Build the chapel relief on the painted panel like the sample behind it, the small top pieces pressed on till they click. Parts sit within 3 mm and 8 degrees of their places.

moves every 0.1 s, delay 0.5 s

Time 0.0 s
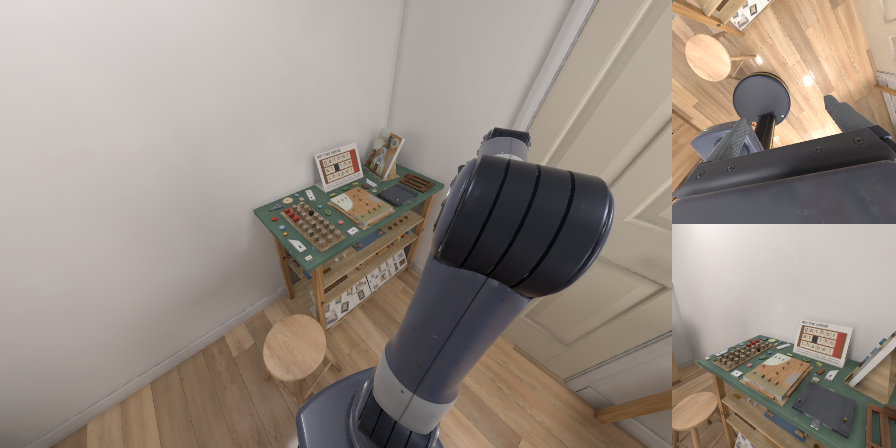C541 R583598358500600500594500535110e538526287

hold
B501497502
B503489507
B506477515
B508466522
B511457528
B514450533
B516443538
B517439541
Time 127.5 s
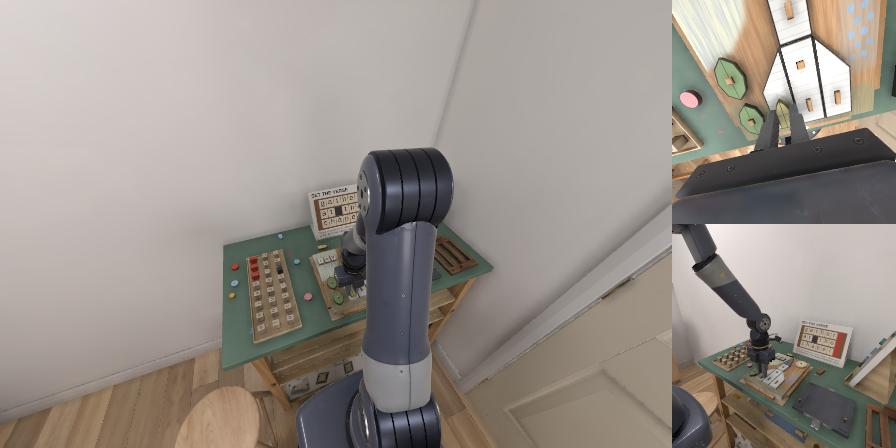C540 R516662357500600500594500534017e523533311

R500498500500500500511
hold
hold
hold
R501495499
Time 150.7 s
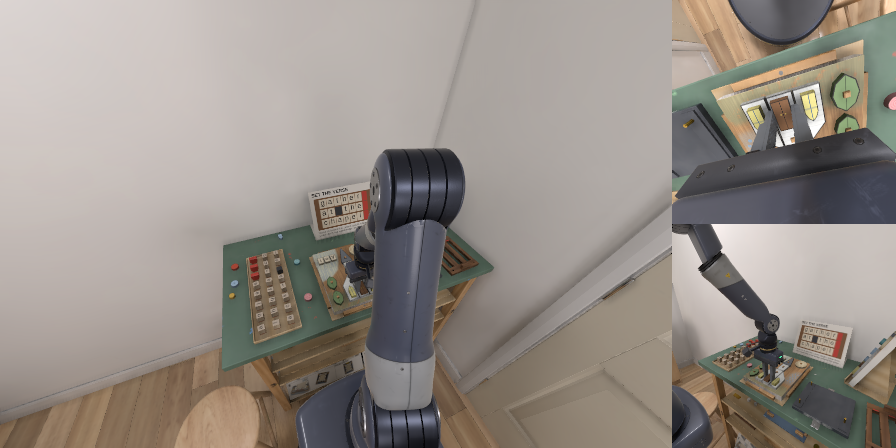C541 R525662360499600500406500466023e527533312

R500509499
R500509500
R500508500
R500503500
R500499499
R500498499
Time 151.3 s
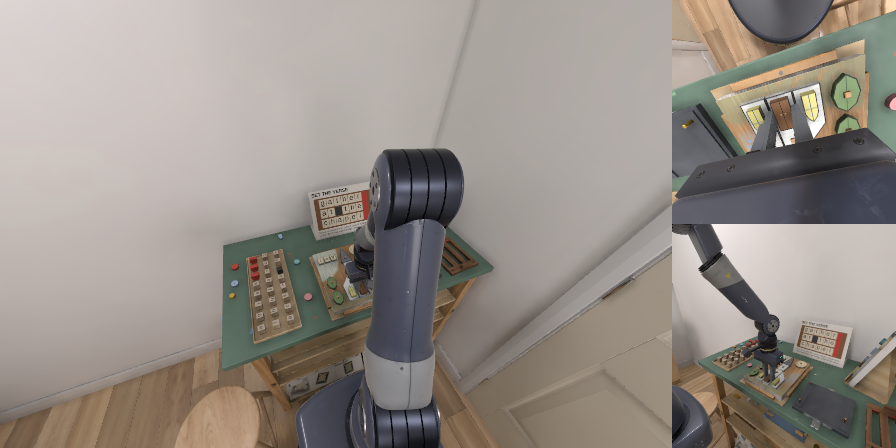C540 R525662361499600500406500466023e527534312

hold
hold
R501497500500500500510
R501497500500500500507
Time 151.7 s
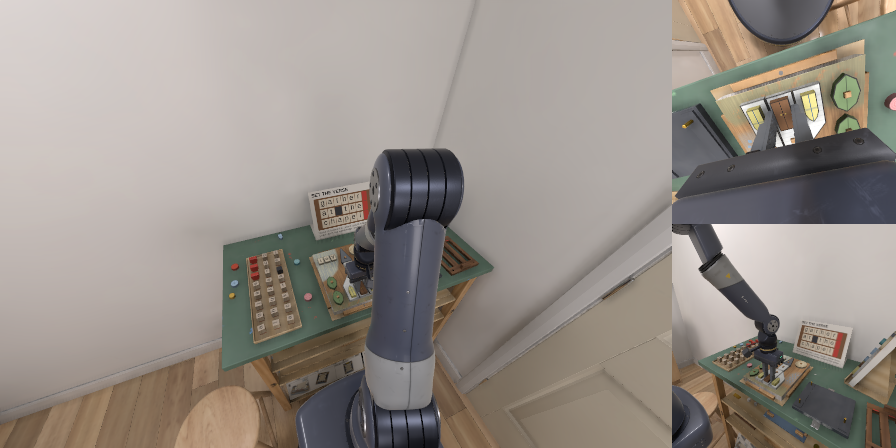C541 R525662360499600500406500466023e527533312

hold
R500500499
R500495499
R500486500
R496485503500496500500
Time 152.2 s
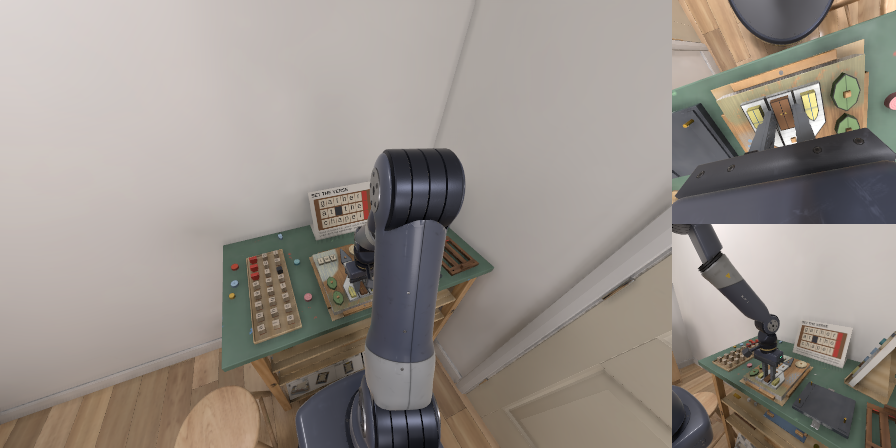C541 R525661360499600500406500466031e527533312

R490493509501488500500
R485498513501483500500
R484500514501481500500
R484500513501481501500
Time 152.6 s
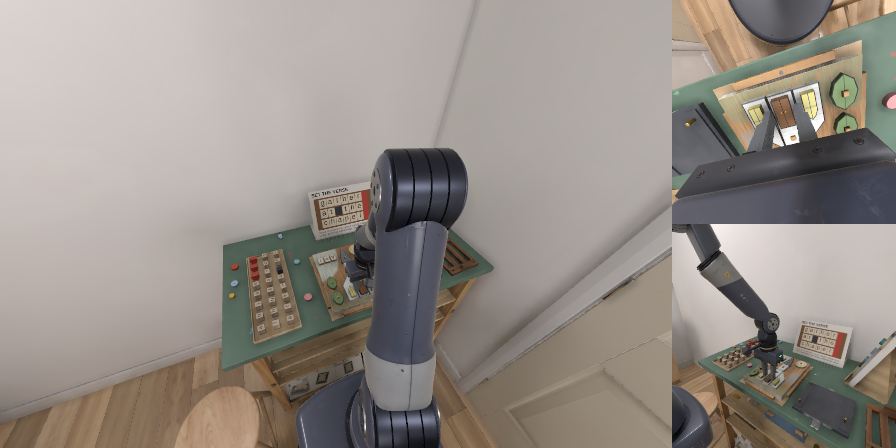C541 R525660360500600500406500466030e527533311

R484500513501481501500
R483499514502481500500
R484499514502482500500
R484499513502482501500
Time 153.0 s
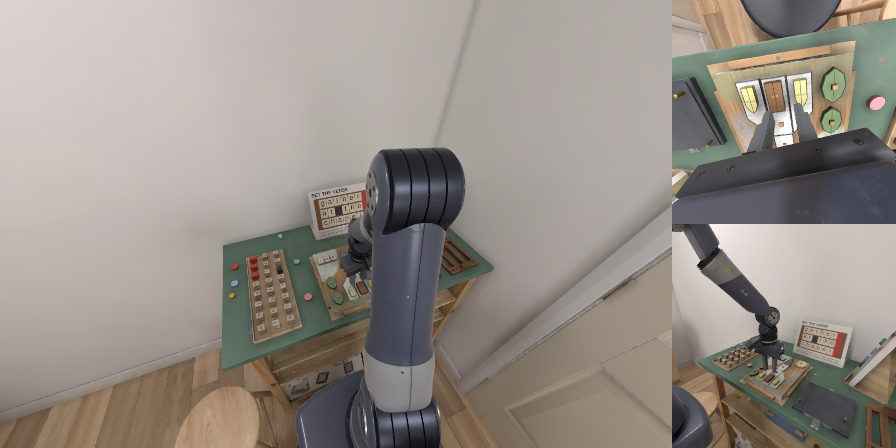C541 R520656365500600501414500449030e526532309

R484500514502481501500
R484500514502481500500
R484499514502481500500
R483499513502481500500
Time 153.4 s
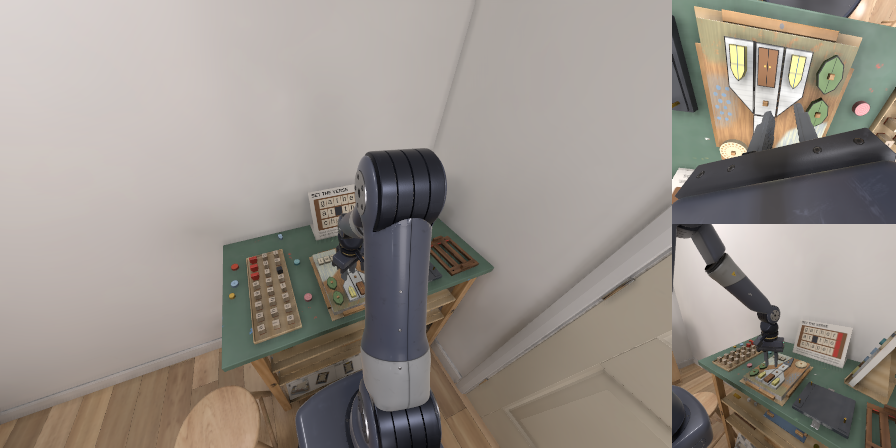C541 R512656371499600503432502426030e523534313

R484499513502482500500
R484499514502482499500
R484499514502481499500
R484500514502481500500
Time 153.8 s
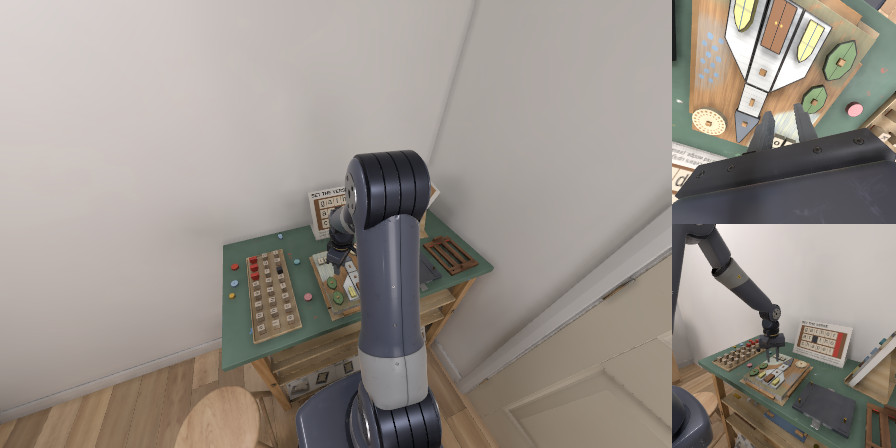C541 R505657377497600505456503410030e520536316

R484499514502482500500
R484499513502482499500
R484499513502481499500
R484499514502481499500
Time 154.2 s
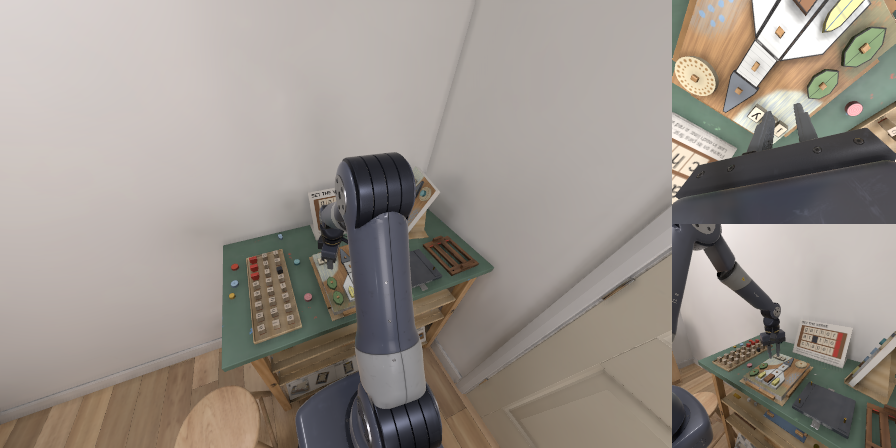C541 R498656383497600507483506402030e516538320

R484499514502482499500
R484499513503481499500
R484499513503481499500
R484499513502482499500
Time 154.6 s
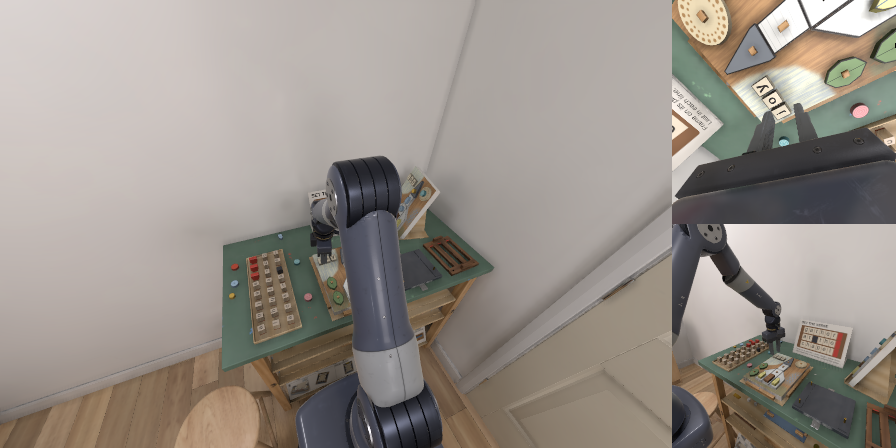C541 R490656389496600509512509401030e513541323

R484500514502482499500
R484499514503482499500
R485499513503481499500
R485499513502481499500
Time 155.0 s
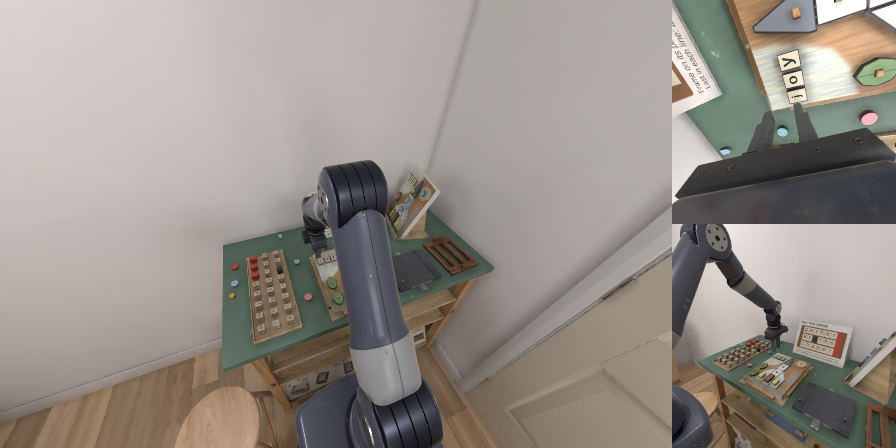C541 R483656396495599511540512409030e510545326

R484499513502482499500
R483499514503482498500
R484498514503482498500
R485499513503481498500
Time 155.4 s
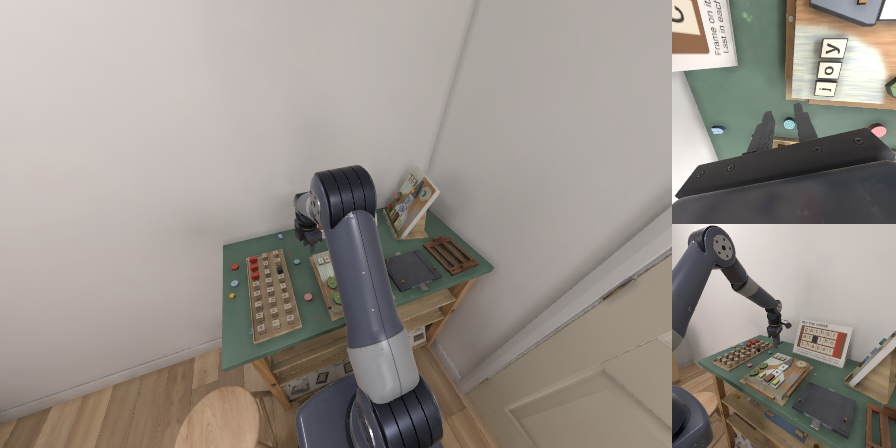C541 R476656402494599512564514425030e506549330

R484499513503481498500
R484499513503482498500
R485499513503482498500
R485499514503482498500
